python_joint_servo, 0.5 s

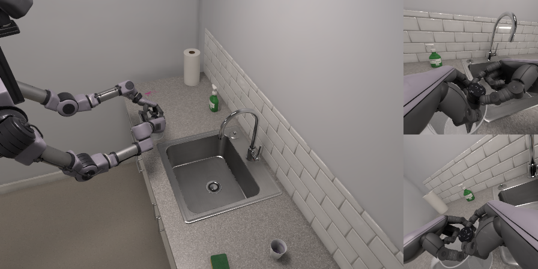R joints 24 -8 59 -139 33 -157, 661 31 161, 25 85 -46, 93 -35 -14, 18, tips 15 23 124, 22 69 125, 5 44 74, -11 40 66, -27 37 59. L joints 41 -6 53 39 -63 -10, 666 50 133, -16 -59 -79, -96 29 -2, 42, tips 15 -18 124, 23 -75 125, 5 -75 125, -11 -40 66, -27 -37 59. Torso joints 736. Base. Camera 66 -1089 1221, 46 56 -68, 79 -61 3
right.servo_j([0.421, -0.146, 1.034, -2.428, 0.582, -2.748])
right.gripper.move(0.018)
right.move_thumb(0.015, 0.023, 0.124)
right.move_index(0.022, 0.069, 0.125)
right.move_middle(0.005, 0.044, 0.074)
right.move_ring(-0.011, 0.040, 0.066)
right.move_little(-0.027, 0.037, 0.059)
left.servo_j([0.713, -0.112, 0.920, 0.673, -1.105, -0.171])
left.gripper.move(0.042)
left.move_thumb(0.015, -0.018, 0.124)
left.move_index(0.023, -0.075, 0.125)
left.move_middle(0.005, -0.075, 0.125)
left.move_ring(-0.011, -0.040, 0.066)
left.move_little(-0.027, -0.037, 0.059)
torso.move(0.736)
base.move(0.000, 0.000, 0.000)

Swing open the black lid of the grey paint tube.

right.servo_j([0.425, -0.149, 1.026, -2.428, 0.578, -2.750])
right.gripper.move(0.002)
right.move_thumb(0.017, 0.040, 0.120)
right.move_index(0.021, 0.052, 0.120)
right.move_middle(0.005, 0.044, 0.067)
right.move_ring(-0.011, 0.040, 0.059)
right.move_little(-0.027, 0.037, 0.054)
left.servo_j([0.710, -0.113, 0.924, 0.671, -1.107, -0.169])
left.gripper.move(0.041)
left.move_middle(0.005, -0.076, 0.125)
left.move_little(-0.027, -0.037, 0.060)
